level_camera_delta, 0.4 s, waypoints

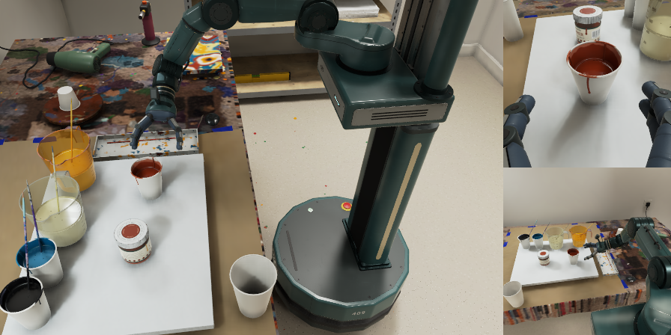R -235 711 828, -4 41 -91, -100 -2 4, 100, tips 0 -58 122, 10 57 123, -10 57 123. Camera 1624, 0 69 72, 100 -1 0

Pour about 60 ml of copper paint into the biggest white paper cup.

R494504498496506498499t500500500i500500500m500500500
